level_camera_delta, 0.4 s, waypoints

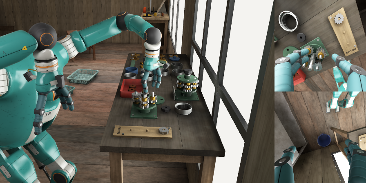R -241 386 685, 1 100 0, 33 0 94, 126, tips 0 -75 146, 12 74 147, -12 74 147. L 65 472 1115, -1 100 1, -59 0 -81, 61, tips 0 40 145, 12 -39 147, -12 -39 147. Base. Camera 633, 0 41 91, 100 -1 0

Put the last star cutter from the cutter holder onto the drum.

R500500500500500500500 L544547382500445499501t500500500i500499500m500500500 B500500500
